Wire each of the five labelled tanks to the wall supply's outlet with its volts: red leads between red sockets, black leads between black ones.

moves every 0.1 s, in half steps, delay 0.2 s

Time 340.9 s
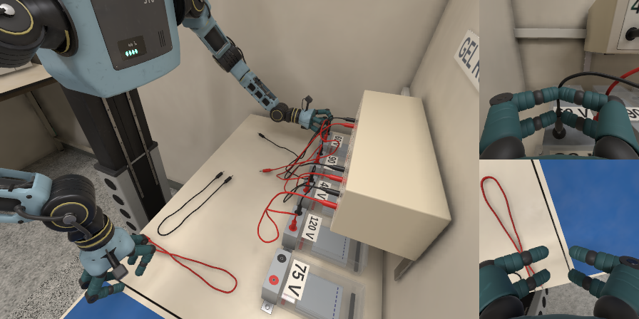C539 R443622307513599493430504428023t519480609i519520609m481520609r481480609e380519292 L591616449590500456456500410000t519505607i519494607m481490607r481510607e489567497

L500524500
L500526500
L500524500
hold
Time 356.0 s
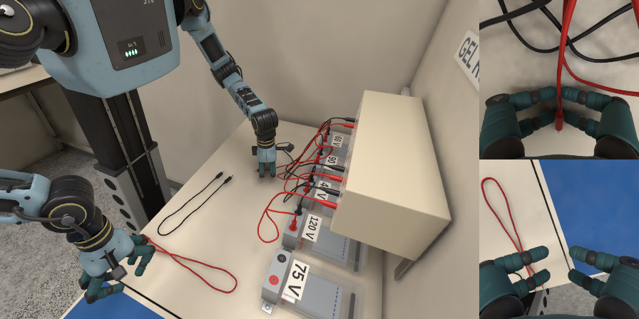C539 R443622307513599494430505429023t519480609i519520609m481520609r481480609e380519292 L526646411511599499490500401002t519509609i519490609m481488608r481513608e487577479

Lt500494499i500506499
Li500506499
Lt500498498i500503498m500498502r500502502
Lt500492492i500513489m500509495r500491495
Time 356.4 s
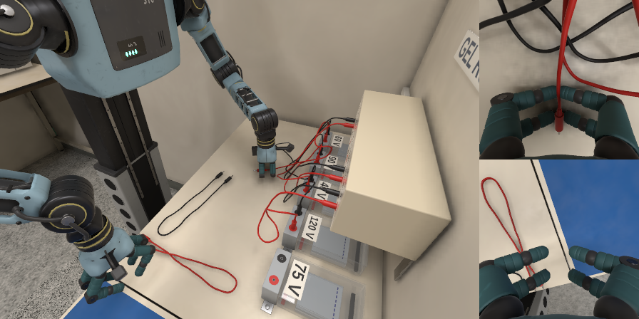C539 R443622307513599494430505429023t519480609i519520609m481520609r481480609e380519292 L526646411511599499490500401000t519505611i519493611m481487607r481513607e487577479

Lt500486485i500521478m500518486r500482486
Lt500482480i500525469m500523478r500477478
Lt500483482r500479479
Lt500484484i500524472m500521480r500480480
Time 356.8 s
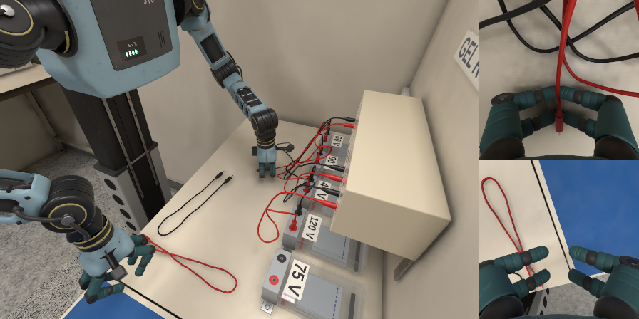C539 R443622307513599494430505429023t519480609i519520609m481520609r481480609e380519292 L526646411511599499490500401000t519504609i519494610m481489606r481511606e487577479

Lm500520480
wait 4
L499500502t500486486i500522474m500519482r500481482
L499498502t500496494i500511487m500510492r500490492
L499496502t500511500i500494497m500497501r500503501
Lt500516501i500486500m500490503r500509503
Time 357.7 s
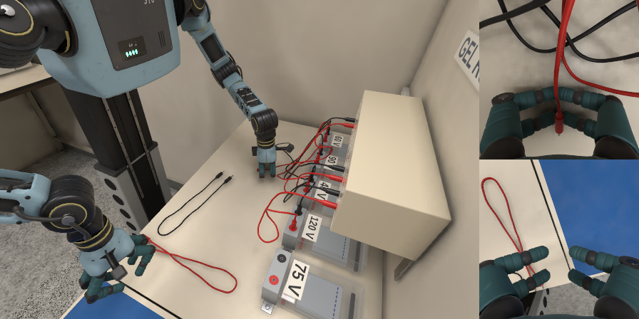C539 R443622307513599494430505429023t519480609i519520609m481520609r481480609e380519292 L526646411512599499490500401000t519503608i519494609m481490606r481510606e487577479

L499494504t500514502i500484501m500490503r500510503
L498494503t500509502i500488502m500490503r500510503
L498486503i500495501m500492503r500508503
L496476502m500498501r500502501
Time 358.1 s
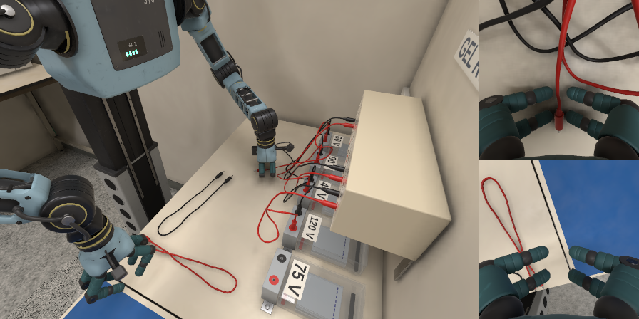C539 R443622307513599494430505429023t519480609i519520609m481520609r481480609e380519292 L526646411512599499490500401019t519518609i519483609m481482608r481518608e487577480

L496464502m500501500r500499500
L495462504r500497499
L496472502m500502499
hold
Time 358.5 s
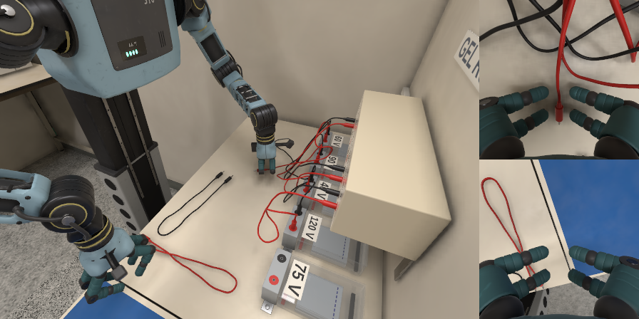C539 R443622307513599494430505429023t519480609i519520609m481520609r481480609e380519292 L525641411512599499490500401024t519520609i519480609m481478610r481522610e487576481

hold
hold
hold
L502506501500498497500
L503516502499498494500
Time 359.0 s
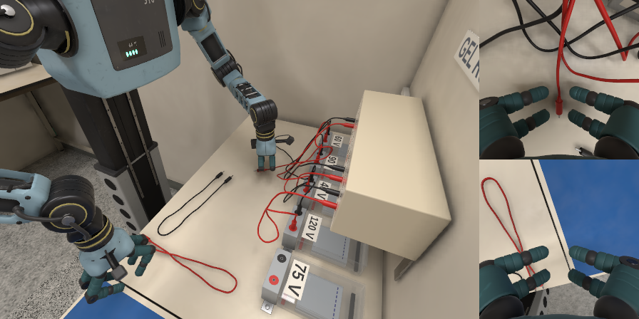C539 R443622307513599494430505429023t519480609i519520609m481520609r481480609e380519292 L525639411512599499490500401024t519520609i519480609m481479609r481520609e487576481

L503526502499498494500
L503532502e500502497
L500530503e501500496
L500524503e502500497
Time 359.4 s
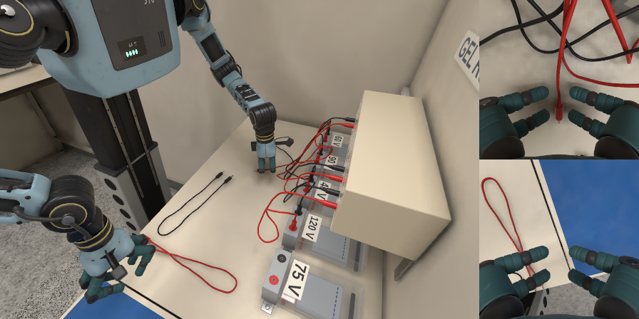C539 R443622307513599494430505429023t519480609i519520609m481520609r481480609e380519292 L526641411514599499491500400024t519520609i519480609m481480609r481520609e487576481

L499514502
L499506502
hold
hold
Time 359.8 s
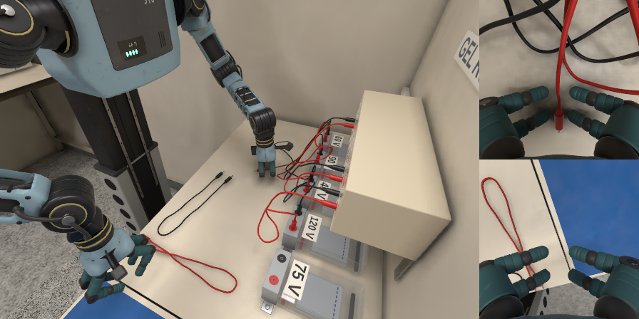C539 R443622307513599494430505429023t519480609i519520609m481520609r481480609e380519292 L526645411515599499491500400024t519520609i519480609m481480609r481520609e487576480

L498506503t500495500i500505500m500504501r500496501
L498508503
Lt500495500i500505500m500504501r500496501
L499508504t500495500i500505500m500504501r500496501
Lt500495500i500505500m500504501r500496501
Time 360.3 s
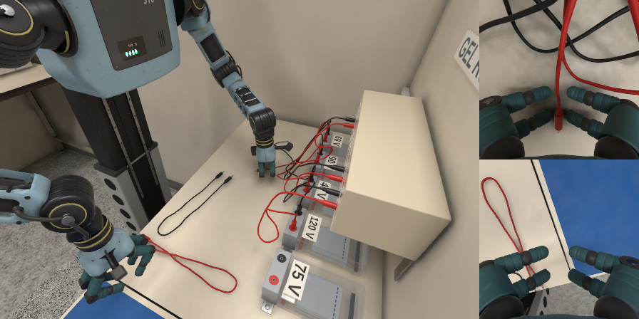C539 R443622307513599494430505429023t519480609i519520609m481520609r481480609e380519292 L526646411514599499491500400016t519516609i519483609m481483608r481516608e487576480

Lt500495500i500505500m500504501r500496501
Lt500495500i500505500m500503502r500497502
Lt500495500i500505500m500498502r500502502
Lt500495500i500505500
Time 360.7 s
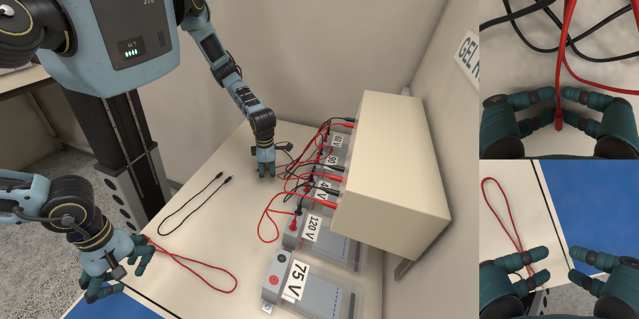C539 R443622307513599494430505429023t519480609i519520609m481520609r481480609e380519292 L526646411514599499491500400007t519511609i519488609m481487607r481512607e487576480

Lt500495500i500505500
Lt500495500i500505500
Lt500499499i500502499m500499502r500501502
Lt500492493i500512490m500510495r500490495
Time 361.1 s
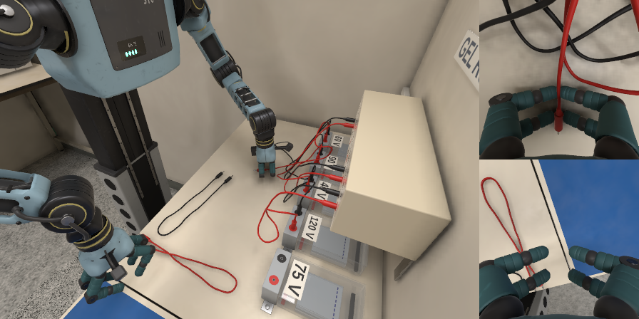C539 R443622307513599494430505429023t519480609i519520609m481520609r481480609e380519292 L526646411514599499491500400000t519506610i519492610m481487607r481512607e487576480

Lt500486485i500521478m500518486r500482486
Lt500482480i500525470m500523477r500477477
Lt500483482i500524472m500522478r500478478
Lt500484485i500522476m500521479r500479479
